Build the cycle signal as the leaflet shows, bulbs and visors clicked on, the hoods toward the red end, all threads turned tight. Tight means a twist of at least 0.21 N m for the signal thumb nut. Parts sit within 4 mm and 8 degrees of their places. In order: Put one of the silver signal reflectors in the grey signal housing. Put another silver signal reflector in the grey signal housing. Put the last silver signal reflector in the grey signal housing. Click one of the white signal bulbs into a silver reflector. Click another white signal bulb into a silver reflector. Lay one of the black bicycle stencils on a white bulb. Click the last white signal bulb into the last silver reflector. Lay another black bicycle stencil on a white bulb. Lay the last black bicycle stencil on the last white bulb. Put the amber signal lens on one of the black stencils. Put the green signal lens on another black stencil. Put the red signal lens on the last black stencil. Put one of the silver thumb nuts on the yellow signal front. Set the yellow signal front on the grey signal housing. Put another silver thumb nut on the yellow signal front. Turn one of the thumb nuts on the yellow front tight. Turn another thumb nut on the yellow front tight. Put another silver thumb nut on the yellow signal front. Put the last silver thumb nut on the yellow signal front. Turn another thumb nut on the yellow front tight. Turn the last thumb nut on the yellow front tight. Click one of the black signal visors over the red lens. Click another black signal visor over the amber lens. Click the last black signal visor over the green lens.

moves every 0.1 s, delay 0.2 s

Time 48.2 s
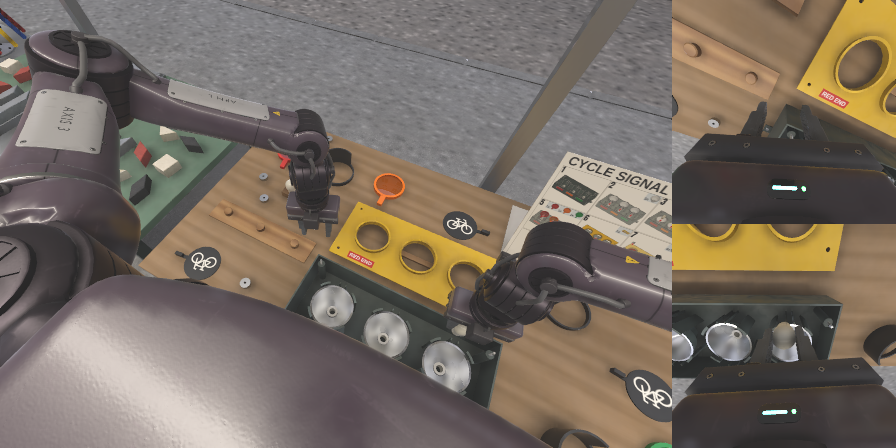C558 R559654278500600501590500457030e616557241 L486658350500600499600500493049e424552334

R495534483 L489505552501487500500
R499527494 L488505552501487500500
R500516499 L489505549500487500500
R500505499 L491504543500488500500
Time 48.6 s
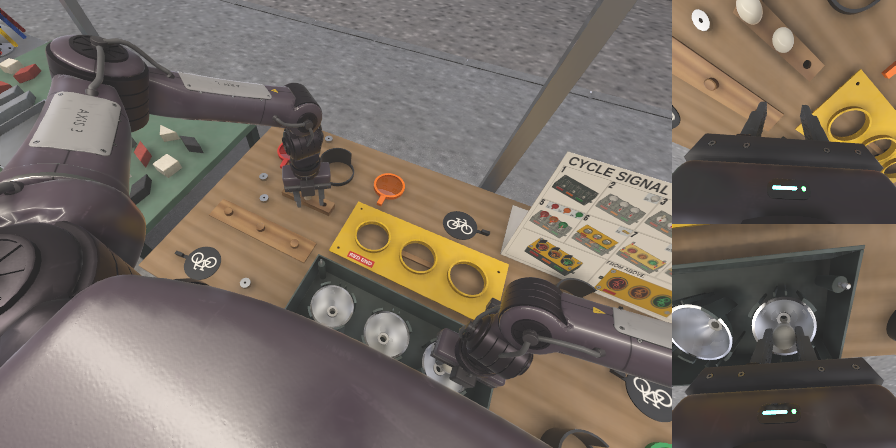C558 R555668268500600500588499452030e615566239 L481661374500600500599500514049e430555336

L494501526501493501500
L497499508
hold
hold
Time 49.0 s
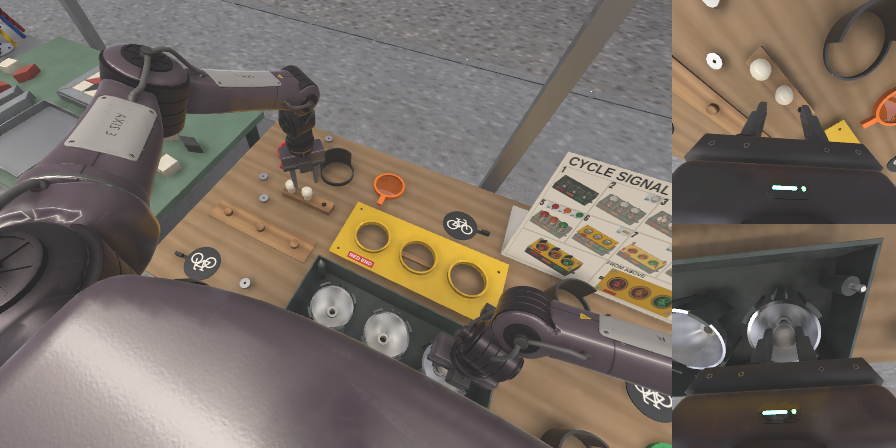C558 R555671267500600500588500452030e615567239 L478663389500600499596500527049e438557337

hold
hold
hold
R500500500 L500499499
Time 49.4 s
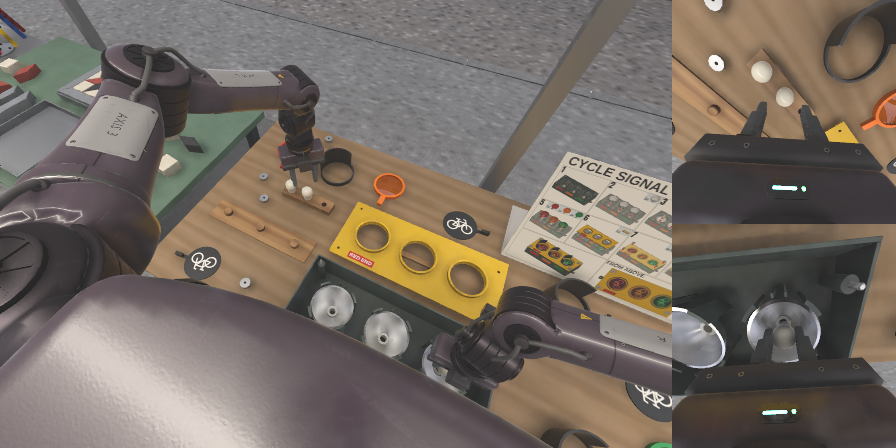C558 R555671268500600500588500452030e615567239 L478663389500600500596500527049e438557337

R500500500
hold
hold
hold
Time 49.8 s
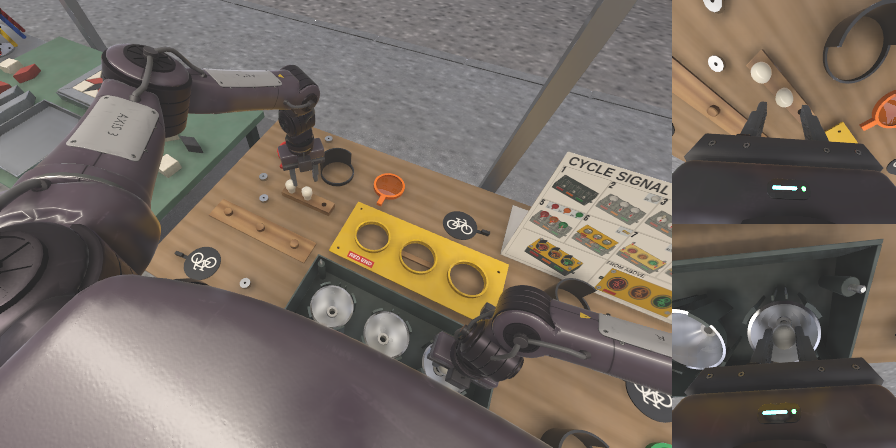C558 R555671268500600500588500452030e615567239 L478663389500600500596501527049e438557337

R499500499
R499501499e499498504
R500503498
R500505499
R500505499
R500505499
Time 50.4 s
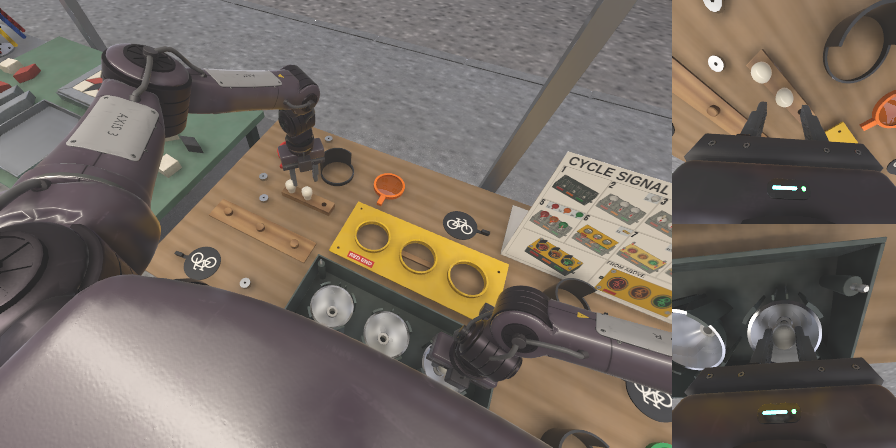C558 R555672268500600500588500452030e615567240 L478663389500600500596501527049e438557337

R500505499
R500505498
R500505498
R500505499
